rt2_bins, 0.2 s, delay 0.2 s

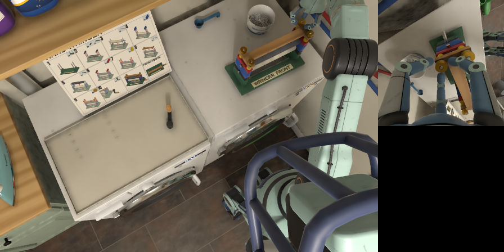R 506 -378 201, 0 1 -100, -57 82 1, 35, tips 0 -26 146, 22 13 146, -22 13 146. Base. Camera 125 349 1125, 25 -15 -96, -51 -86 0

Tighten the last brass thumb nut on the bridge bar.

0 128 128 128 128 128 128 208 128 132 128 125 127 127 131 126 128 128 128 128
